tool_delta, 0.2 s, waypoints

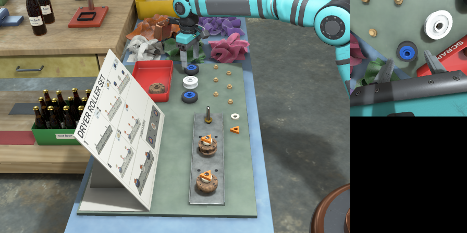R 5 810 1430, 0 100 0, -56 0 -83, 72. Camera 882, -4 60 80, 100 7 0

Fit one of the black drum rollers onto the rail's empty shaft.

R501495507501500501500
